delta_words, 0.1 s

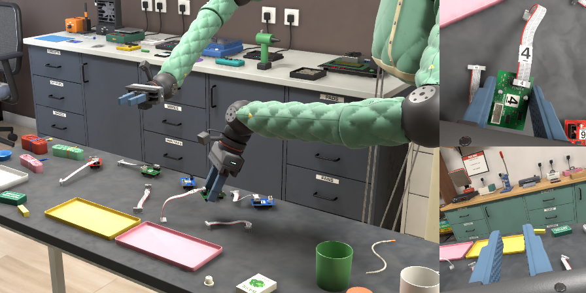R -277 507 1819, -46 -1 -89, -89 1 46, 25. L -27 651 1476, -40 91 -11, -27 0 96, 39. Camera 1521, 0 34 94, 100 0 0

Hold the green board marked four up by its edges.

R right 0 tipaway 0 L right 17 down 27 away 4 tipaway 0 close 10
